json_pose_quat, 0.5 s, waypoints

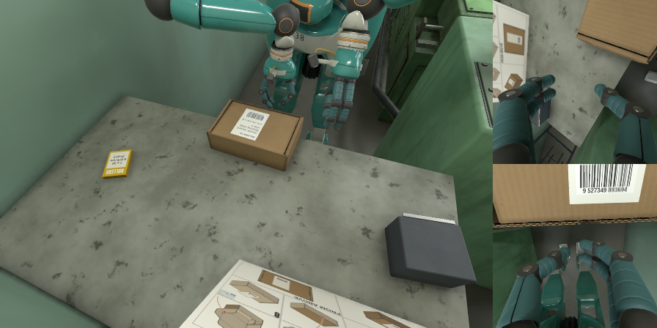R 318 -64 861, 13 -1 -99, -6 -100 0, 14, tips 0 -16 146, 12 15 147, -12 15 147. L 453 98 967, 47 -3 -88, -86 -22 -46, 59, tips 0 39 145, 12 -37 147, -12 -37 147. Base. Camera 909 68 1378, -53 -23 -81, -32 94 -5
{"right": {"position": [0.318, -0.064, 0.861], "rotation": [0.004, 0.997, -0.031, 0.066], "gripper": 0.014, "thumb": [0.000, -0.016, 0.146], "index": [0.012, 0.015, 0.147], "middle": [-0.012, 0.015, 0.147]}, "left": {"position": [0.453, 0.098, 0.967], "rotation": [0.142, -0.755, 0.608, -0.199], "gripper": 0.059, "thumb": [0.000, 0.039, 0.145], "index": [0.012, -0.037, 0.147], "middle": [-0.012, -0.037, 0.147]}, "base": [0.000, 0.000, 0.000]}

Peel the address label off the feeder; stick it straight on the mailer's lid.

{"right": {"position": [0.360, -0.066, 0.849], "rotation": [0.004, 0.997, -0.030, 0.068], "gripper": 0.013, "thumb": [0.000, -0.015, 0.145]}, "left": {"position": [0.453, 0.097, 0.967], "gripper": 0.060, "index": [0.012, -0.038, 0.147], "middle": [-0.012, -0.038, 0.147]}}
